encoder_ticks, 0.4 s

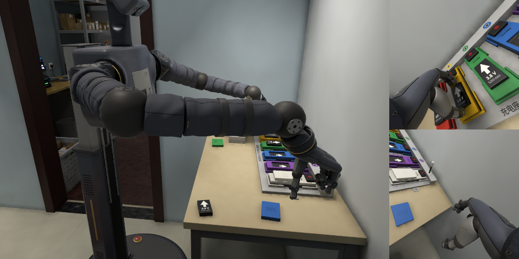R joints 90 47 -96 74 98 -48 -11, 671 -261 982, 0 -1 -100, 82 57 0, 79, tips 15 0 125, 24 93 126, 6 94 126, -10 40 66, -21 39 60. L joints 45 62 -54 95 39 -62 39, 583 418 876, -2 18 -98, -99 -12 0, 65, tips 14 -5 124, 24 -85 125, 6 -85 125, -10 -43 56, -22 -42 51. Torso joints 706. Base. Camera 561 -880 1346, -26 90 -34, 96 27 -1
3076,2584,956,2889,3164,1499,1923,79,15,0,125,24,93,126,6,94,126,-10,40,66,-21,39,60,2557,2754,1438,3130,2492,1339,2493,65,14,-5,124,24,-85,125,6,-85,125,-10,-43,56,-22,-42,51,706,0,0,2048

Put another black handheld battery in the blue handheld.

3077,2584,956,2890,3164,1499,1924,80,15,0,125,24,93,126,6,94,126,-10,40,66,-21,39,60,2610,2787,1478,3184,2545,1235,2496,86,15,4,124,24,-96,125,6,-97,125,-10,-41,62,-21,-40,54,706,0,0,2048
